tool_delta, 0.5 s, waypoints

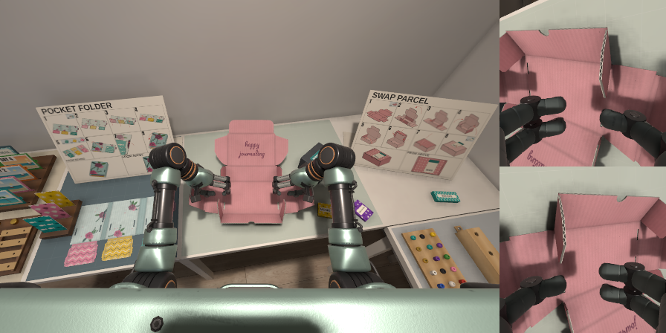R 113 650 326, -48 88 0, -88 -48 0, 31, tips 0 -24 130, 12 23 131, -12 24 131. L -101 650 326, 48 88 0, -88 48 0, 31, tips 0 25 130, 12 -24 131, -12 -24 131. Base. Head 0 56. Camera 1545, 0 83 56, 100 0 0

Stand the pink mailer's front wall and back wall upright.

R499502496500500500501t500499500i500500500m500500500 L499498496500500500501t500501501i500499501m500499500 B500500500
